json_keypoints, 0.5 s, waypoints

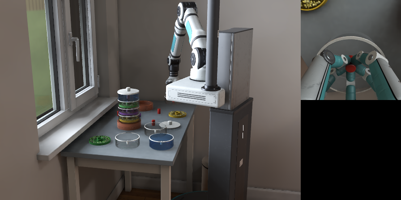R 436 -367 67, 0 0 -100, 68 -74 0, 11, tips 0 -14 144, 13 -4 144, 7 11 143, -8 11 144, -13 -5 143. Base. Camera -721 1758 713, 51 -82 -26, -85 -53 -1
{"arm": {"points": [436.4, -366.7, 186.9, 425.6, -355.3, 66.9, 446.9, -378.4, 66.9], "thumb": [0.0, -13.8, 143.8], "index": [12.8, -3.9, 143.5], "middle": [7.4, 11.3, 143.3], "ring": [-8.5, 11.0, 143.6], "little": [-13.3, -4.6, 143.3]}, "base": [0.0, 0.0, 0.000]}

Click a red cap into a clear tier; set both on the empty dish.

{"arm": {"points": [504.9, -314.1, 218.3, 490.3, -298.5, 98.3, 519.2, -330.0, 98.3], "thumb": [0.0, 12.6, 123.6], "index": [-22.2, 7.2, 110.6], "middle": [-13.3, -18.6, 111.1], "ring": [13.7, -18.6, 110.7], "little": [21.7, 6.9, 111.3]}}
